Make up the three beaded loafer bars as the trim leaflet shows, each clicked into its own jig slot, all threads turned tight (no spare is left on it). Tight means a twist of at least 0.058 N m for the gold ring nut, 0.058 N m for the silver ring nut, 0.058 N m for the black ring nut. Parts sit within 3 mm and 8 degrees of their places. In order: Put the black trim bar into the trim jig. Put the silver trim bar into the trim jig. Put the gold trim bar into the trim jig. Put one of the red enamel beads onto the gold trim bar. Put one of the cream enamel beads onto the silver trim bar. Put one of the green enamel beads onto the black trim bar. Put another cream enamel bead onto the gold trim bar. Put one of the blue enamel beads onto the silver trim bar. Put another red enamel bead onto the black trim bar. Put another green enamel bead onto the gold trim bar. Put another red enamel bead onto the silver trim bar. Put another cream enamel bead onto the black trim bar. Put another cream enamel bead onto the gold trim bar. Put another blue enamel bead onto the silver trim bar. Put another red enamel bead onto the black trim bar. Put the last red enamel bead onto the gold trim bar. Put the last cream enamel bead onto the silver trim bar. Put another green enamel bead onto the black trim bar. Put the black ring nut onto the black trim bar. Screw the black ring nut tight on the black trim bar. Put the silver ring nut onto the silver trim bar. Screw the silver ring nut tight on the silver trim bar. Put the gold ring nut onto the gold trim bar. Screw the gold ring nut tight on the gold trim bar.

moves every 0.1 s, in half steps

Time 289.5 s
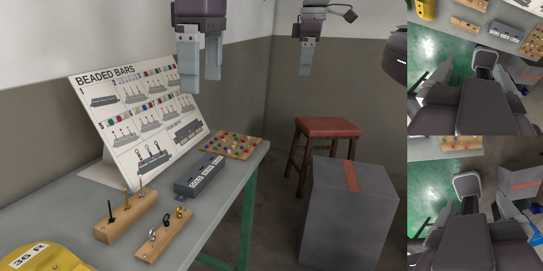C523 R569537440501600500535500594094e602419432 L498528361501600500535500594094e548424349

R502498500 L502498500
B501505498
B503516493
B507531487
B510543481
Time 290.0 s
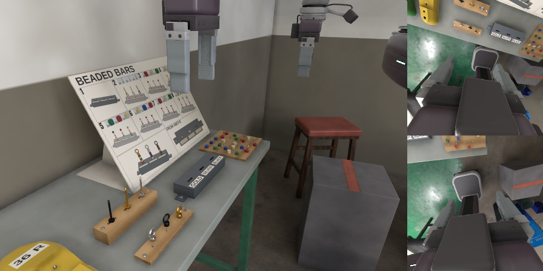C523 R566537435500600499538501593094e599419427 L494528357501600499538500592094e544424345

B511550478
B511554477
B511550478
B510542481
B506528488
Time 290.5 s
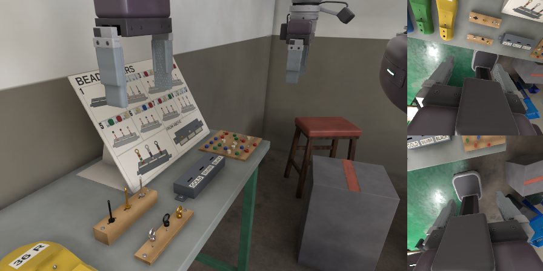C523 R554537416501600500545499589094e588419407 L476529344501600500545499589094e526424329

B503514494
hold
hold
hold
hold
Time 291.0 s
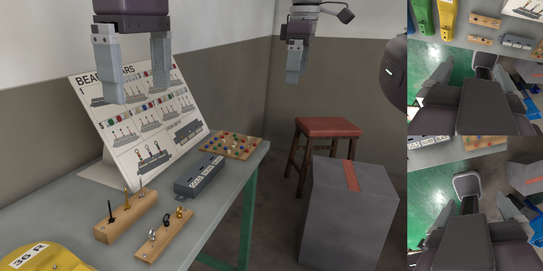C523 R555537416500600500545500589094e587419404 L476528345501600500546500589094e524424327

hold
hold
hold
hold
R495498512 L493502504500518500460
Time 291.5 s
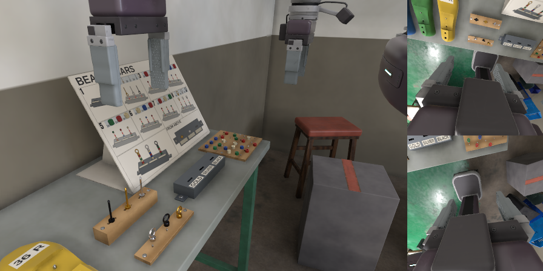C523 R554537416501600500545500589094e587419404 L475528345501600500547500588094e524424327

R483498526 L478506509500536500460
R469500541 L465514515500550500460
R461500554 L457524518500562500464
R454500567 L452536520499570503500
R448500575 L450548522499576503500
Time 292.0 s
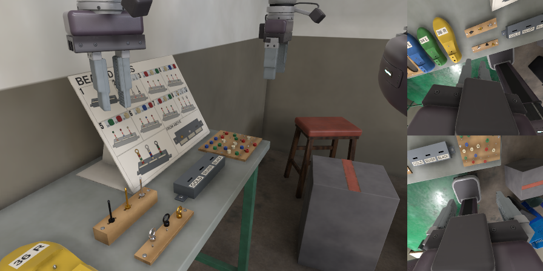C523 R544537430501600499545501589094e580422411 L464536349501600499587499549020e515432331

R450500575 L458558520501578502500
R454500567 L466566513501580502500
R467504548 L479568507501578502500
R481508531 L489562504501574502500
R490506516503502503500 L496548501501566504500
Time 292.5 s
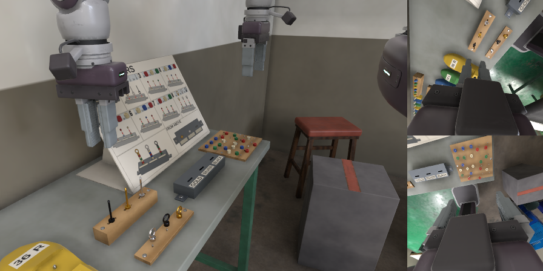C523 R533539444501600499545500589094e573428420 L457553352501600499598499478020e506448335

R499504503 L502534499501554502500
R504502499 L504520499501538502500
L502508499501522502500
L500500500501510502500
hold
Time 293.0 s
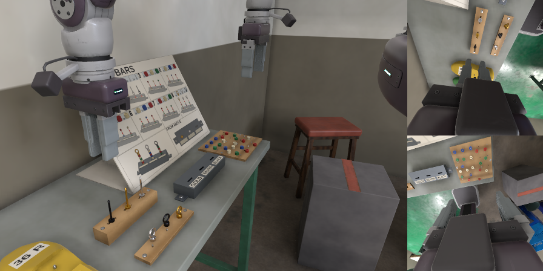C523 R534539444500600500546500589094e573429420 L457557352500600500589500454020e505452335

hold
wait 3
L503496497
R504496499
L504498499
hold
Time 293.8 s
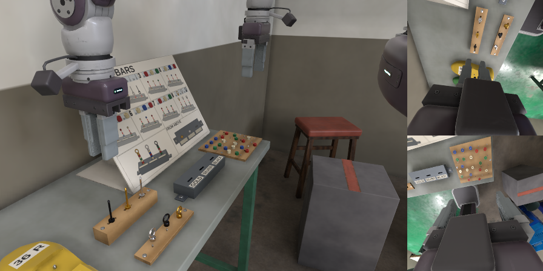C523 R534539444500600500546500589094e573428420 L457557352500600500589500454020e505451335

hold
R501500497
R501508497e498512501 L502508499e498512501
R502524499e498528501 L502522499e498528501
R502538499e499540503 L502538499e498542501
R502546499e495548504 L502546499e496548501
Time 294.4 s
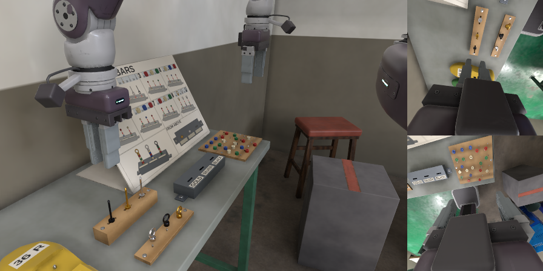C523 R534544444500600500546500589094e573434420 L457562352500600500589500454020e505456335

R502548499e495548504 L502546499e496548501
R502544499e497546503 L501542497e496546501
R502540499e498544501 L501542497e498546501
R502536499e498540501 L502536499e498544501
R504530499e502536499 L502528499e500536500
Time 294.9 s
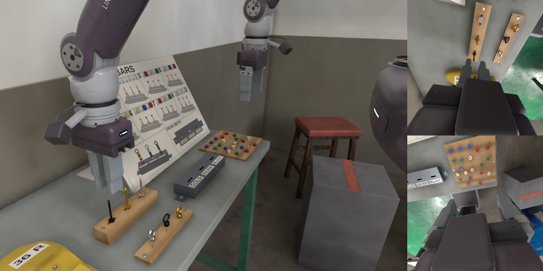C523 R534557444500600500546500589094e572446420 L457575352500600500589500454020e504468335

R502516499e504526499 L502514499e502524499
L502502499
hold
hold
hold
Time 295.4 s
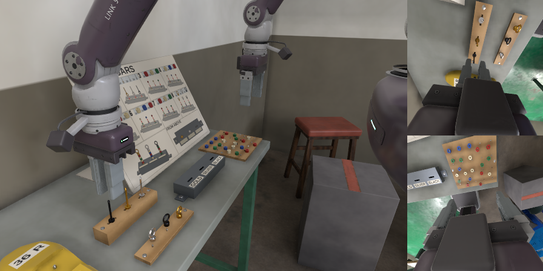C523 R534559444500600500546500589094e573449420 L457577352500600500589500454020e505471335

L499512496
L498524494
L499538496
L499546498
L499542498502500499500
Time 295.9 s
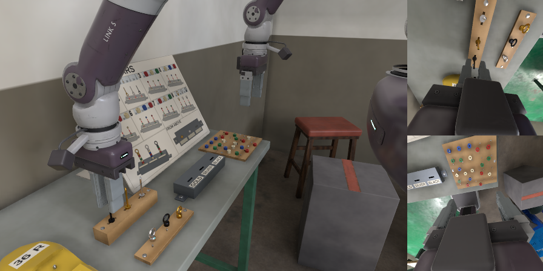C523 R534559444500600500546500589094e573449420 L456585351500600500589500454020e502477335

L501532497
L502518499
L503508501
hold
hold
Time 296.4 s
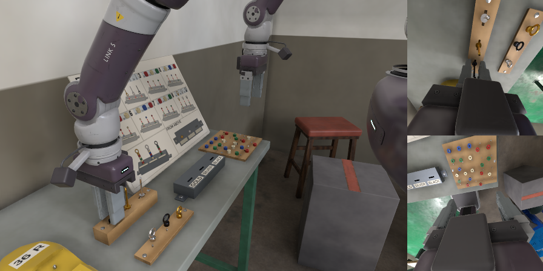C523 R534559444500600500546500589094e573449420 L456590351500600500589500454020e501481335

hold
L502498499500500500480
hold
hold
hold
L501492497
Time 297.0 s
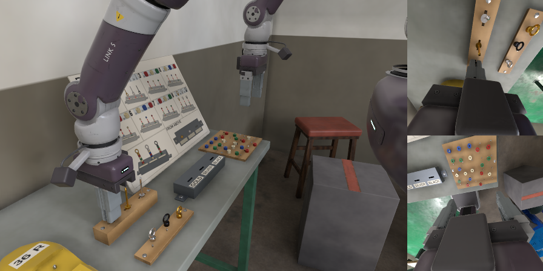C523 R534559444500600500546500589094e573449420 L456590351500600500589500454003e501481335

L501484497
L504474499
L504464499
L502456499
L502450499
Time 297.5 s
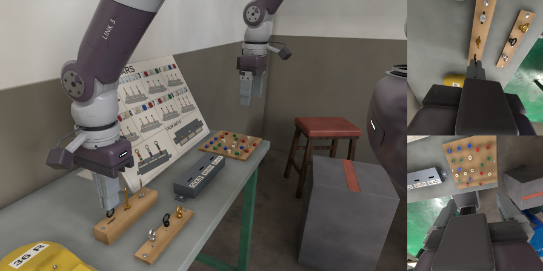C523 R534559444500600500546500589094e573449420 L456581351500600501589500454003e503475335

L506440505
L512430513
L527442533
L549470560
L562492577
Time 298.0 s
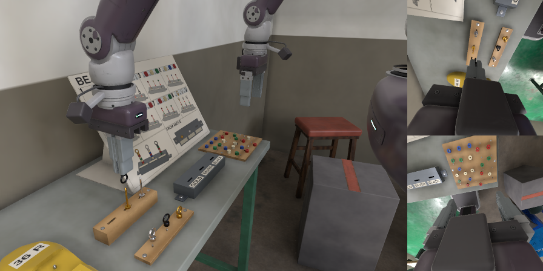C523 R534559444500600500546500589094e573449420 L464569361500600500589500454003e510464338

L566498582
L566500582
L567500579
L567500579
L565500580
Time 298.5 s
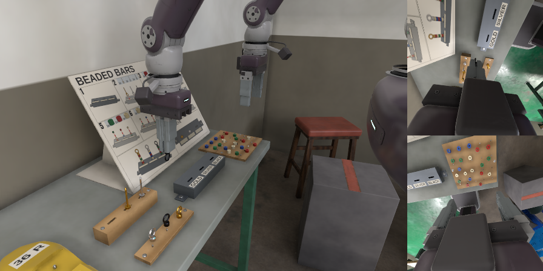C523 R534559444500600500546500589094e573449420 L481569383500600500589500454003e519462351

L566502582
L566504582
L565508580
L565512580
L562518575
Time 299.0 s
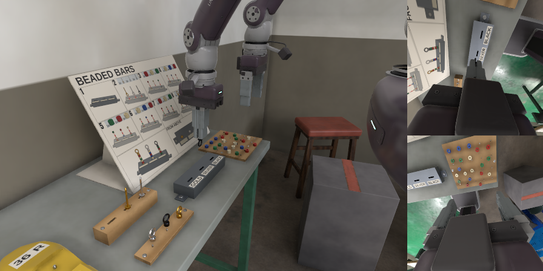C523 R534559444500600500546500589094e573449420 L499572406500600499589500454003e529466364

L554528565
L538536547
L521538525
L506530506
L501518497
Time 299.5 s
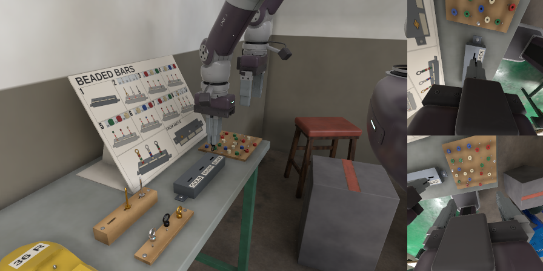C523 R534559444500600500546500589094e573449420 L505580415500600499589500454003e533475372

L499506498
hold
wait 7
L499498496
hold
hold
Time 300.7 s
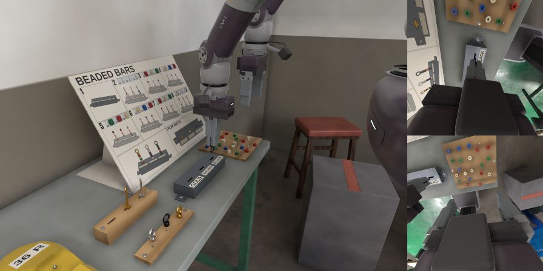C523 R534559444500600500546500589094e573449420 L505581414500600500589500454003e533475372

hold
L501500497
L501504496
L499508496
L499510496
L501510497
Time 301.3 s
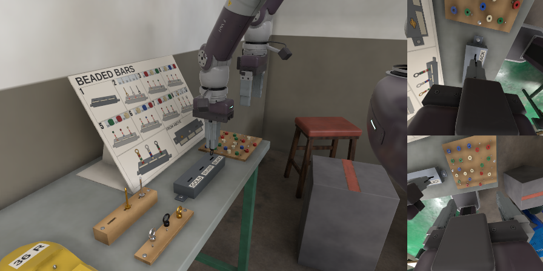C523 R534559444500600500546500589094e573449420 L505583414500600500589500454003e532477372

L503508497
L503508497
L501508497
L499506498
hold
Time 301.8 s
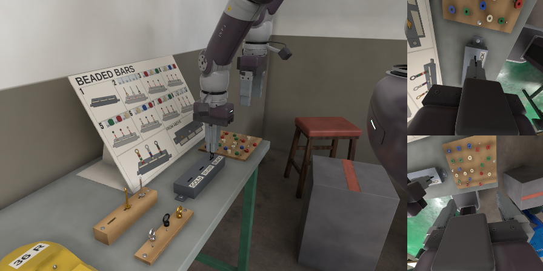C523 R534559444500600500546500589094e573449420 L505586414500600500589500454003e532479373

L497500499
hold
L498500501
L498500501
hold
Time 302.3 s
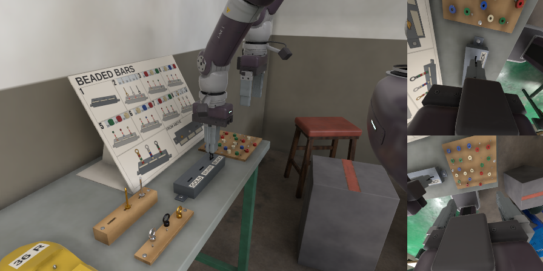C523 R534559444500600500546500589094e573449420 L504586414501600499589499454003e531480373

L498502501
L499506498
L499508498
L501510497
L502508499
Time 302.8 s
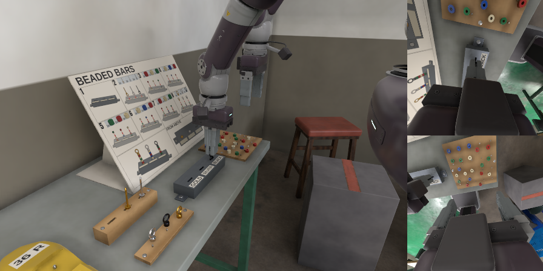C523 R534559444500600500546500589094e573449420 L504588414500600500589500454003e531481373

L501508497
L501508497
L501506497
L501506497
L501504497
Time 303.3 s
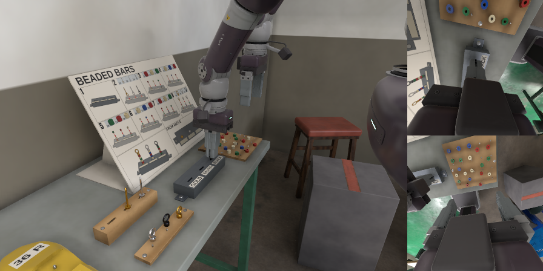C523 R534559444500600500546500589094e573449420 L505590414500600500589500454003e531482373

L501508497
L501510497
L501514497
L501516497
L501516496
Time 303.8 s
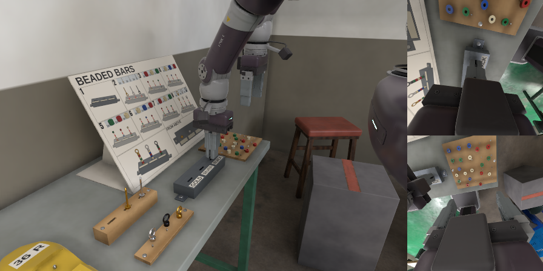C523 R534559444500600500546500589094e573449420 L505591415500600500589500454004e531483374

L501516496
L501518496
L501518496
L499498498
hold
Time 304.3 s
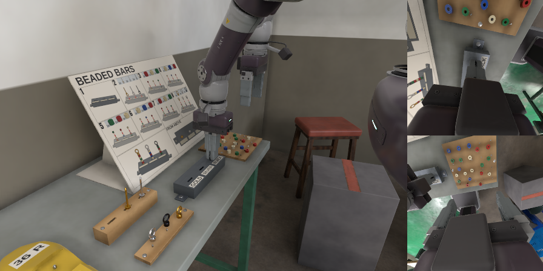C523 R534559444500600500546500589094e573449420 L505591414501600500589499454003e531484374

hold
hold
hold
hold
L499498496500500500517
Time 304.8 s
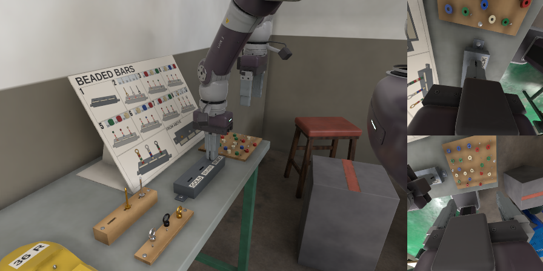C523 R534559444500600500546500589094e573449420 L505591414501600500589499454005e531484374

hold
hold
hold
L501492497
L501476497
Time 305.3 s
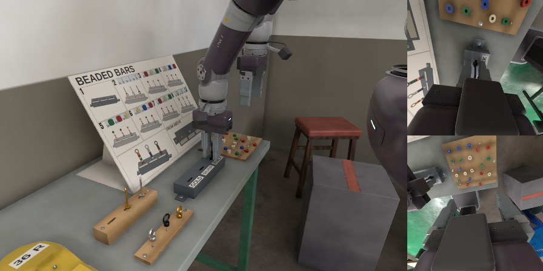C523 R534559444500600500546500589094e573449420 L504590414501600500589499454020e531483373

L501460497
L501444497
L500438494
L488450483
L473466469
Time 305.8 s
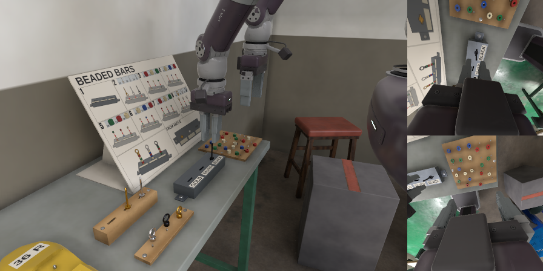C523 R534559444500600500546500589094e573449420 L503577412501600500589500454020e532473370

L459480450
L446484437
L438488430499500503500
L436492426
L436494426
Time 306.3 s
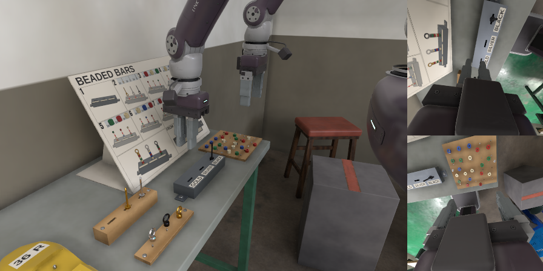C523 R534559444500600500546500589094e573449420 L487574394500600500589500454020e524468360

L436496424
L436498424
L437498428
L441502433
L450506442
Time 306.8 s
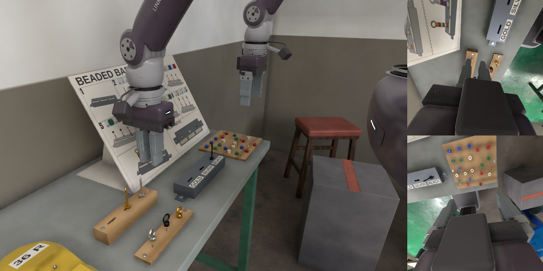C523 R534559444500600500546500589094e573449420 L470574375500600500589500454020e514468349

L466512460
L482516476
L493512490
L499506498
L502502499
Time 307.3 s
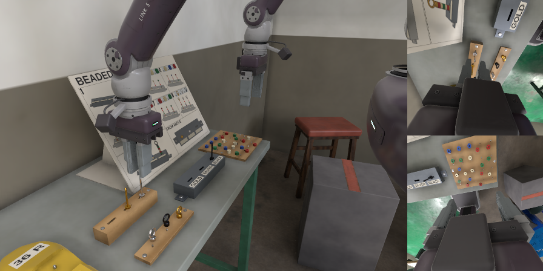C523 R534559444500600500546500589094e573449420 L466577371500600500589500454020e510471346

hold
hold
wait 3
L503498501
hold
hold
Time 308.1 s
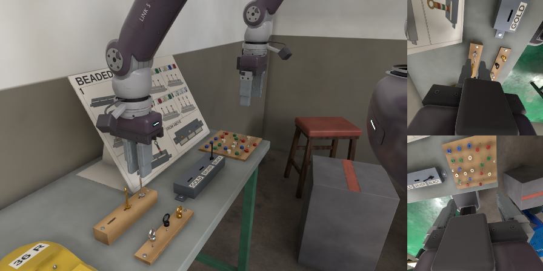C523 R534559444500600500546500589094e573449420 L466577371500600500589500454020e510471346

L503508501
L503522501
L502538499
L502546499
L502540499
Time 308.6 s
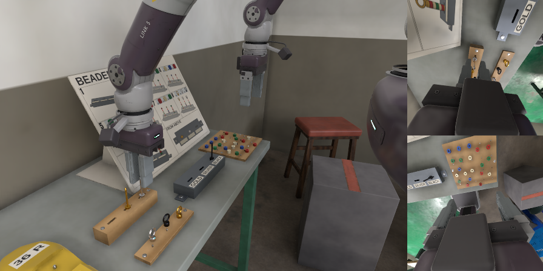C523 R534559444500600500546500589094e573449420 L466585371500600500589500454020e508477347

L502530499
L500516500
L501508497
hold
L502498499
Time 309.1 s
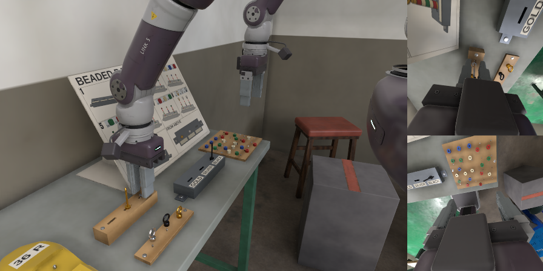C523 R534559444500600500546500589094e573449420 L466590371500600500589500454020e507481348

hold
hold
hold
L501498497500500500480
hold
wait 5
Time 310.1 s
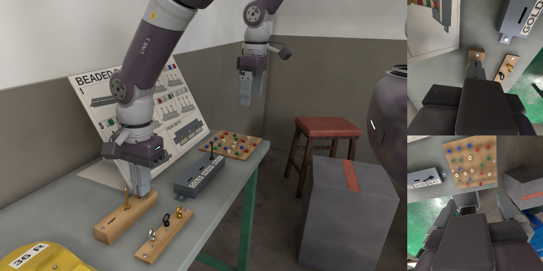C523 R534559444500600500546500589094e573449420 L466590371500600500589500454003e507481348

hold
L502492499
L502484499
L502474499
L504466499
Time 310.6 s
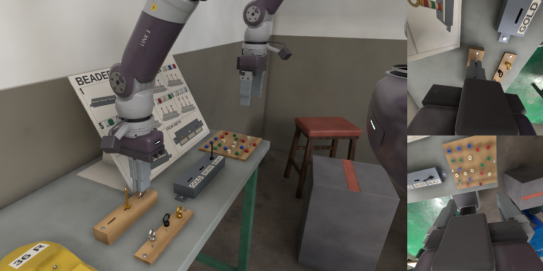C523 R534559444500600500546500589094e573449420 L466586371500600500589500454003e508478347

L508462504
L516462512
L531464524
L546472540
L559480555
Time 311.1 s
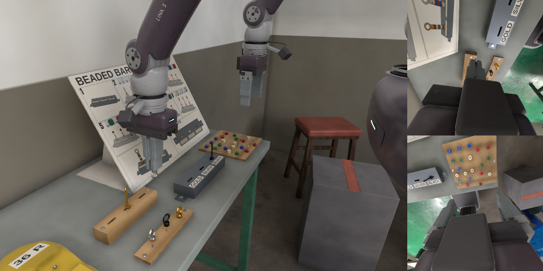C523 R534559444500600500546500589094e573449420 L474577379499600500589500454003e514470350

L567486560
L571492564
L571496564
L567500560
L564504555
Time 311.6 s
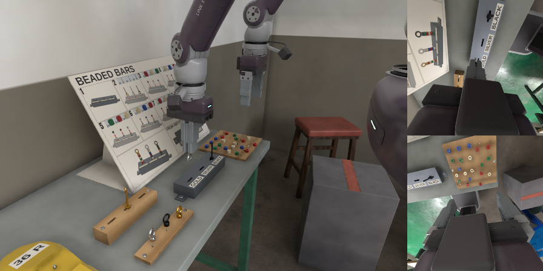C523 R534559444500600500546500589094e573449420 L493576396499600499589500454003e525468360

L549512541
L526522523
L509522510
L502514499
L501506497
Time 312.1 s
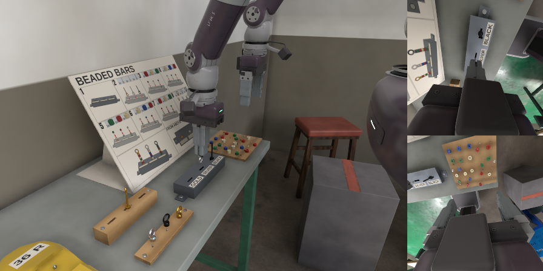C523 R534559444500600500546500589094e573449420 L498581401500600500589500454003e527471365

hold
hold
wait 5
L501498496
hold
hold
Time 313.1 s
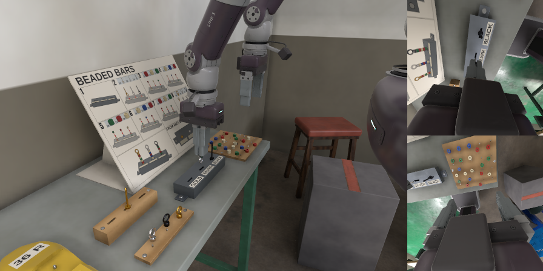C523 R534559444500600500546500589094e573449420 L497581401500600500589500454003e527471365

hold
L502500499
L504504499
L505508496
L505510496
L503510497
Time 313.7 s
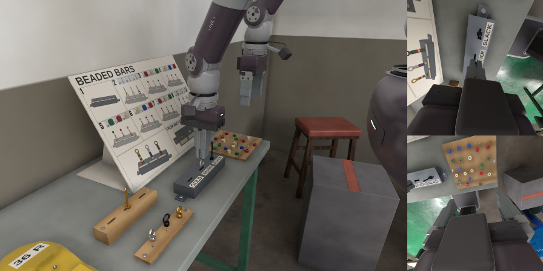C523 R534559444500600500546500589094e573449420 L498583401500600500589500454003e527473365

L501508497
L501508497
L501506497
L499504498
hold
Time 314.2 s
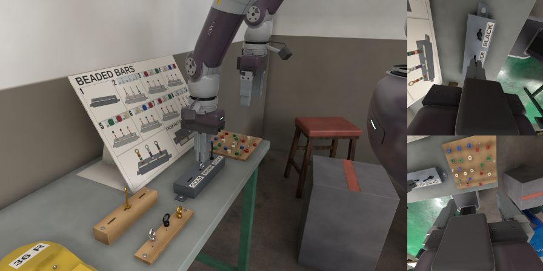C523 R534559444500600500546500589094e573449420 L498585400500600500589500454003e527474366

L498502501
L496502501
hold
L497502499
L497500499
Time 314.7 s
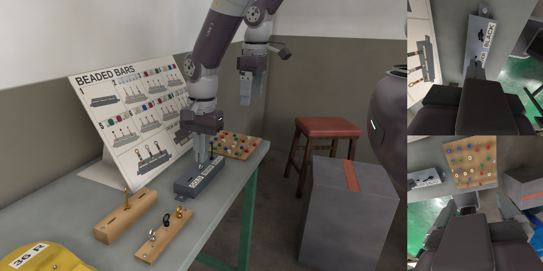C523 R534559444500600500546500589094e573449420 L498586401501600499589499454003e526475366

L499504498
L501508497
L502508499
L502508499
L501508497
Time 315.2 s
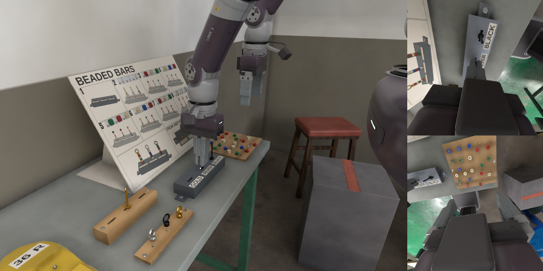C523 R534559444500600500546500589094e573449420 L498588401500600499589500454003e526477366

L501508497
L501508497
L501506497
L501506496
L501508496
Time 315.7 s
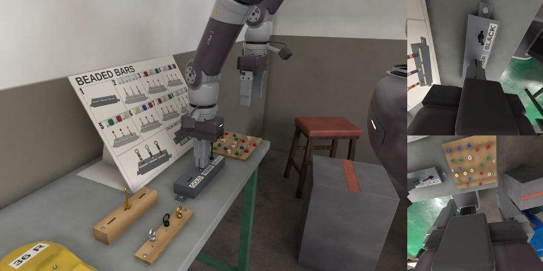C523 R534559444500600500546500589094e573449420 L498590401500600500589500454003e526478367

L501510496
L501512496
L501516496
L501516496
L501516496
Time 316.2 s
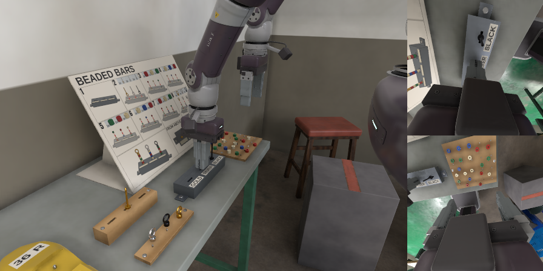C523 R534559444500600500546500589094e573449420 L498591401500600500589500454004e526479367

L501516496
L501516496
L501516496
L501518496
L501500497
